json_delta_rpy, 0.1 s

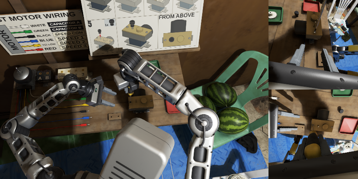R 454 50 1017, 1 1 -100, 60 -80 0, 29. L 441 131 887, 9 -73 -68, -99 -13 0, 46. Base. Camera 77 -43 1860, 40 8 -91, 20 -98 0

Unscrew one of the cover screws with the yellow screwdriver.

{"right": {"position": {"x": 0.0, "y": 0.5, "z": -0.1}, "rotation": {"roll": 0.0, "pitch": 0.0, "yaw": -12.8}, "grip": 0.17}}
